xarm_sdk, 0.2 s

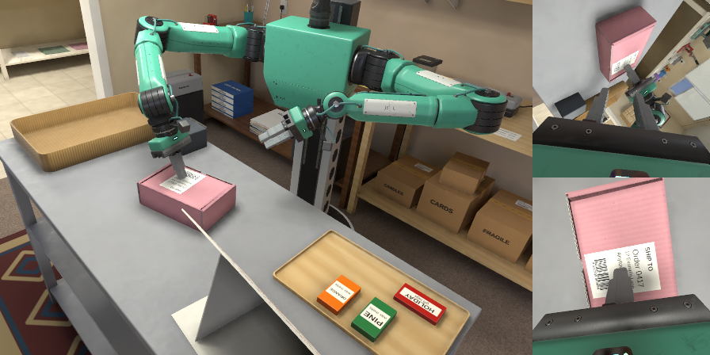R 687 -105 912, 0 34 -94, 100 -2 0, 0. L 550 86 1016, 49 -70 -51, 71 -1 70, 39. Base. Camera 1412 532 1528, -75 -38 -55, -49 87 6
right.set_servo_cartesian([687.1, -104.6, 912.1, -179.8, -19.9, 88.9])
right.set_gripper_position(0)
left.set_servo_cartesian([549.9, 85.7, 1016.2, 126.1, 29.6, 54.8])
left.set_gripper_position(303)
base.move(0.0, 0.0, 0.0)

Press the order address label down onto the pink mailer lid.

right.set_servo_cartesian([685.7, -104.4, 902.1, -179.5, -20.0, 88.9])
left.set_servo_cartesian([550.5, 85.3, 1015.5, 126.2, 29.6, 54.9])
